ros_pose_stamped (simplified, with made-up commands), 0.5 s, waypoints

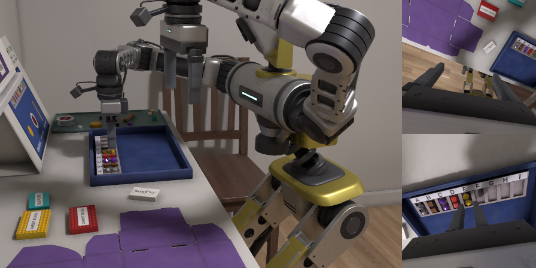R 436 -153 45, 0 0 -100, -17 -99 0, 22. L 379 205 263, 0 0 -100, 0 -100 0, 110. Base. Camera 674 960 456, -39 -86 -33, -92 40 2
right_pose: {position: {x: 0.4356, y: -0.1528, z: 0.0448}, orientation: {x: 0.996, y: -0.086, z: 0.000, w: 0.002}}
right_gripper: {position: 0.0216}
left_pose: {position: {x: 0.3785, y: 0.2052, z: 0.2629}, orientation: {x: 1.000, y: 0.000, z: 0.000, w: 0.000}}
left_gripper: {position: 0.1100}
base: {forward: 0.0000, left: 0.0000, turn_left: 0.000}

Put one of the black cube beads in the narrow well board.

right_pose: {position: {x: 0.4074, y: -0.2489, z: 0.0677}, orientation: {x: 0.998, y: -0.060, z: 0.002, w: 0.001}}
right_gripper: {position: 0.0218}
left_pose: {position: {x: 0.3784, y: 0.2052, z: 0.2632}, orientation: {x: 1.000, y: 0.000, z: 0.000, w: 0.000}}
base: {forward: -0.0002, left: 0.0000, turn_left: 0.000}
